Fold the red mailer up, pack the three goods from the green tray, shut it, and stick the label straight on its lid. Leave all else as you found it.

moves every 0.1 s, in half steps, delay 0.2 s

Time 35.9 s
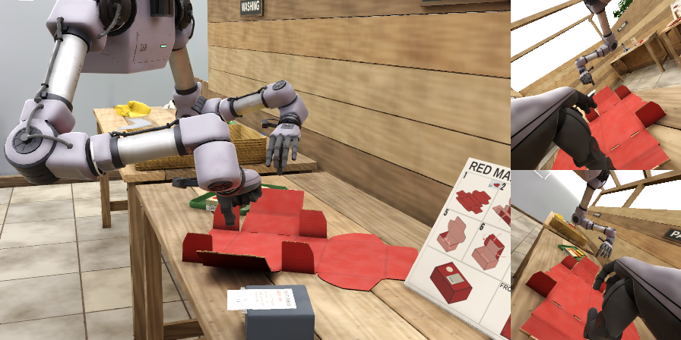C513 R491590542509591540520459589021t515522613i523573616m505543580r489539569l473537561e405553509 L514590647491591460520541589096t515512623i526394624m505394625r484394622l460398603e451562714

Rm500537510r495554518l487564517
Ri500503499m500519500r498527501l491543497
Rr499514498l497515495
Rl499504498
R498502501498500499500t500508501i500499500m500496500r500498499l500499501 L502500499502500501500t500497501i499507501m500503500r500503500l501502501
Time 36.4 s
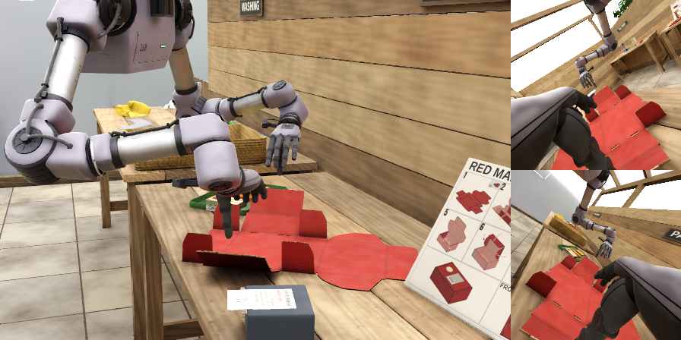C513 R491590542509591540520459589096t515489623i526603625m505601626r485600623l461597606e405553509 L514590647491591460520541589096t515512623i526394624m505394625r484394622l460398603e451562714

R492504506497500495500t500510502i500497500m500495500r500496500 L506502493501500502500t500496501i499509501m500505500r500505500l501504502
R482506512497502489500t500509501i500498500r500496500 L514502487503500505500i499508501m500505500
R472510519494502484500t500506500i500501499m500495500r500495500l500498501 L520502479504500509500t500495501i499506500m500505500r500505500
R466512526493502481500t500504500i500504498l501497502 L526502474505502512500t500494500i499505500m500505500r500505500
R463514529491502479500t500504500m500495500r500496500l501496502 L530502475507502512500i500505500m500505500r500505500
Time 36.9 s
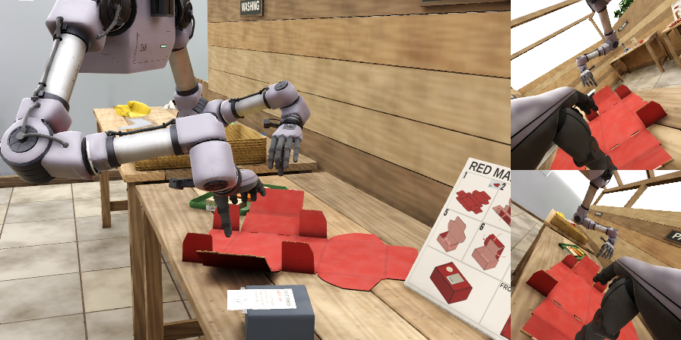C513 R489591543513591538518460590086t515497625i525595627m505601625r484601622l461599605e401552508 L515590646489592461519540590093t515508624i525403625m505398625r484398622l461401605e452564710

R463514527492502477500t500505500i501509498m500495500r500495500 L528502474507500512500t500496500i500505500m500505500r500505500l499497498
R461514529492500477500t500505500m500495500r500495500l500498501 L528502474507500512500t499495500i500505500m500505500r500505500
R462512527492500477500t500505500m500495500r500495500l501496501 L528502473506500510500t499495500i500505500m500505500r500505500
R463514529492502477500t500504500m500495500r500495500l501496502 L530500473506502510500t500495500i500505500m500505500r500505500l500499500
R463514529494502478500t500504500m500495500r500495500l500498501 L528502474507502512500t500495500i500505500m500505500r500505500
